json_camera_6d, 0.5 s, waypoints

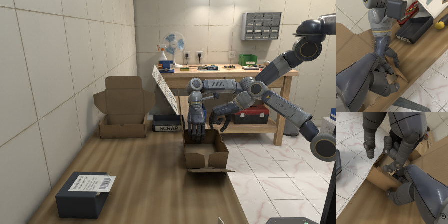R 144 115 1073, 1 95 32, 2 32 -95, 10, tips 16 39 122, 23 64 125, 4 64 125, -12 64 120, -27 64 109. L 217 70 1043, -17 91 37, 95 26 -20, 17, tips 15 -24 125, 15 -68 124, 7 -44 74, -10 -40 66, -22 -39 60. Base. Camera 1289, -1 -95 -32
{"right": {"position": [0.144, 0.115, 1.073], "rotation": [1.000, -0.019, 0.012, 0.018, 0.322, -0.947], "gripper": 0.010, "thumb": [0.016, 0.039, 0.122], "index": [0.023, 0.064, 0.125], "middle": [0.004, 0.064, 0.125], "ring": [-0.012, 0.064, 0.120], "little": [-0.027, 0.064, 0.109]}, "left": {"position": [0.217, 0.070, 1.043], "rotation": [0.275, -0.321, 0.907, 0.946, 0.258, -0.195], "gripper": 0.017, "thumb": [0.015, -0.024, 0.125], "index": [0.015, -0.068, 0.124], "middle": [0.007, -0.044, 0.074], "ring": [-0.010, -0.040, 0.066], "little": [-0.022, -0.039, 0.060]}, "base": [0.000, 0.000, 0.000]}

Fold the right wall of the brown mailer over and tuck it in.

{"right": {"position": [0.143, 0.116, 1.074], "rotation": [1.000, -0.020, 0.011, 0.017, 0.320, -0.947], "gripper": 0.024, "thumb": [0.015, 0.027, 0.124], "index": [0.022, 0.067, 0.125], "middle": [0.004, 0.068, 0.125], "ring": [-0.012, 0.068, 0.121], "little": [-0.027, 0.068, 0.109]}, "left": {"position": [0.222, 0.101, 1.050], "rotation": [0.275, -0.315, 0.908, 0.953, 0.211, -0.215], "gripper": 0.018, "thumb": [0.014, -0.024, 0.124], "index": [0.016, -0.071, 0.126], "middle": [0.007, -0.044, 0.075], "ring": [-0.010, -0.041, 0.066], "little": [-0.021, -0.039, 0.060]}, "base": [0.000, 0.000, 0.000]}
